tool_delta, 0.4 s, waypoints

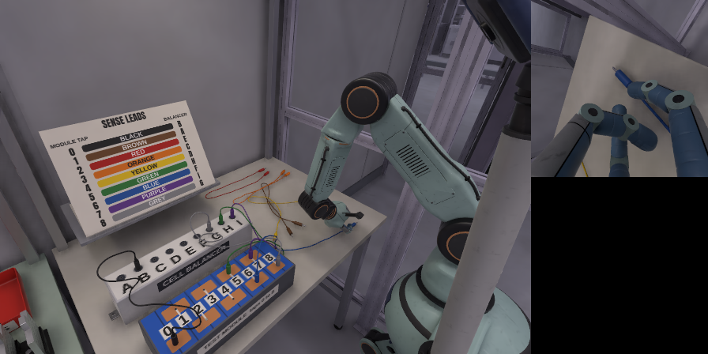R 317 690 793, 62 64 44, -53 76 -36, 28, tips 0 28 102, 16 9 146, -17 9 146. Base. Camera 742, 2 54 84, 100 -3 0

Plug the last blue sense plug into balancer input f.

R499501541500499499499t500500500i501500500m500500500
